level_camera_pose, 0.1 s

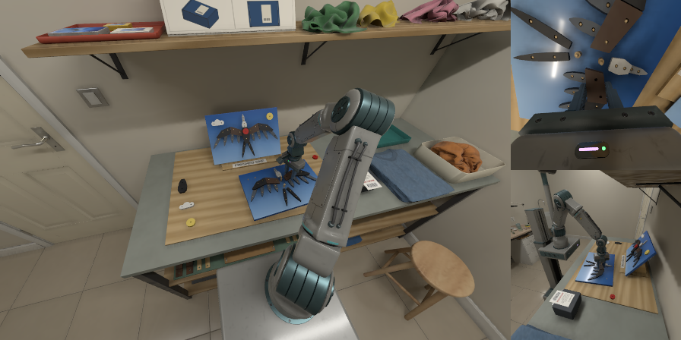R 178 660 583, 0 100 -1, -63 0 78, 34. Base. Head -14 47. Camera 1544, 0 73 68, 100 0 0
R544665396500600499437500578034 B500500500 E500500

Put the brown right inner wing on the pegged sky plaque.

R545667396500600499437500578022
